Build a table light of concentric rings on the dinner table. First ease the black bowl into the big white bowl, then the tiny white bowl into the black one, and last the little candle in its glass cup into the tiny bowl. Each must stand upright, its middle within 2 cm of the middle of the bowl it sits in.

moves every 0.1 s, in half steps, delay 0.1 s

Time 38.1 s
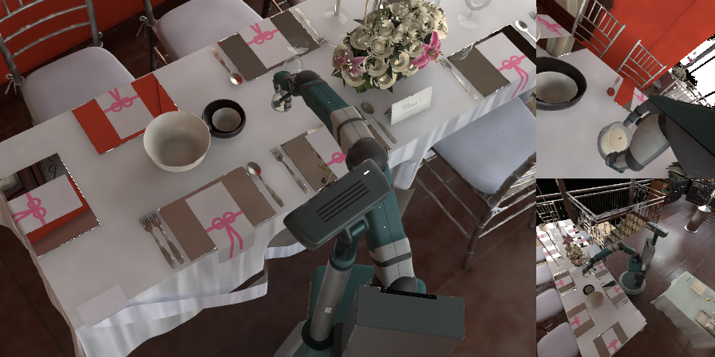C560 R528971592500600500459500591035t515512625i516580626m507544563e577891490

R401476455500482500500
R403480455500482500500
R403482455500484500500
R403484455499484502500
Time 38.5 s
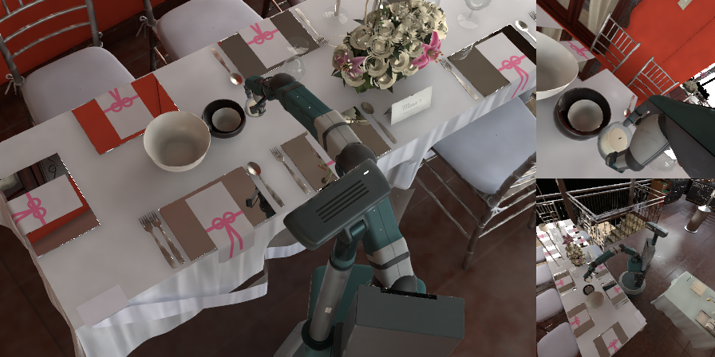C560 R508966583500600500447500585035t515512625i516580626m507544563e570892487

R402486453500484500500
R402488453500484500500
R402488453500484500500
R402492453500484500500
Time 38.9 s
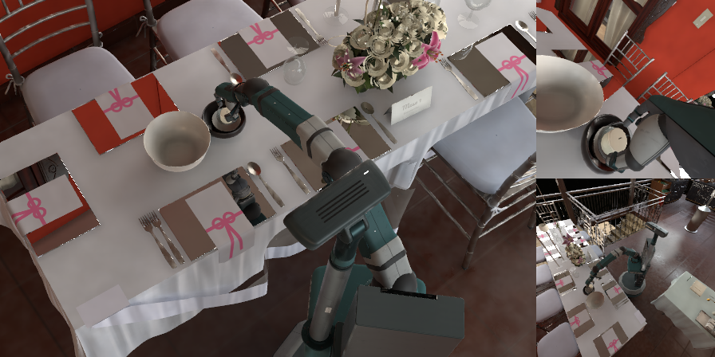C560 R487963573500600500437500578035t515512625i516580626m507544563e561896485

R401496455499484502500
R407500457499486502500
R416506460499488502500
R433512467500490500500
